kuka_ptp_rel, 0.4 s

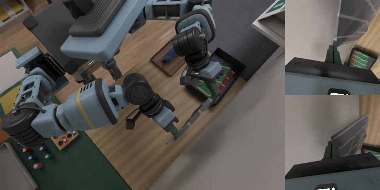R joints 151 20 -99 89 -101 72 -14, 615 -45 457, 76 9 -65, -65 9 -75, 2. L joints 132 31 -74 96 62 -96 -35, 613 161 456, 75 8 -65, -66 9 -75, 1. Torso joints 427. Base. Camera 585 -163 1004, -24 23 -94, 69 72 0

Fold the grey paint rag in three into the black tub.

R: PTP_REL {A1 0.04, A2 0.08, A3 0.01, A4 0.12, A5 0.00, A6 0.02, A7 0.05}
R: GRIP(4.5)
L: PTP_REL {A1 0.04, A2 -0.02, A3 0.01, A4 0.06, A5 0.01, A6 -0.06, A7 0.06}
L: GRIP(0.7)
SET_base({forward -0.8, left 57.5, turn_left 0.06})
